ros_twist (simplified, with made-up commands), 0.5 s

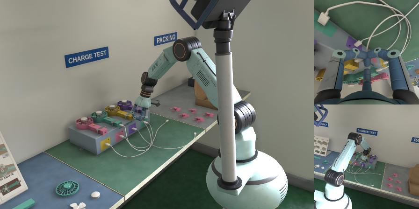R 561 -58 112, 15 24 -96, -31 93 18, 0, tips 0 -7 133, 7 4 133, -5 5 132. Base. Camera -369 1011 796, 55 -74 -38, -80 -59 -1

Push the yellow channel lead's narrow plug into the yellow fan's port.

twist: {linear: {x: 0.008, y: 0.003, z: -0.004}, angular: {x: 0.00, y: 0.00, z: 0.00}}
gripper: {position: 0.000}
thumb: {thumb_x: 0.000, thumb_y: 0.000, thumb_z: 0.000}
index: {index_x: 0.000, index_y: 0.000, index_z: 0.000}
middle: {middle_x: 0.000, middle_y: 0.000, middle_z: 0.000}
cmd_vel: {linear: {x: 0.000, y: 0.000}, angular: {z: 0.000}}
